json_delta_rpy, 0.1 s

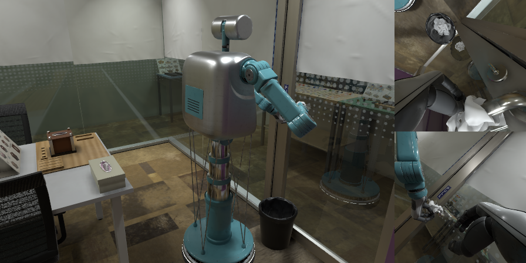R 456 -161 1042, 54 35 -77, 64 42 64, 30, tips 15 24 124, 24 69 126, 7 70 125. L 602 38 967, 99 -11 3, 0 26 97, 0, tips 13 -42 124, 21 -51 125, 4 -52 126. Base. Camera -866 -1213 1517, 48 81 -34, 86 -52 -2

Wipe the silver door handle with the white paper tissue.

{"right": {"grip": 0.32}, "left": {"position": {"x": 0.0, "y": 0.0, "z": 1.1}}}
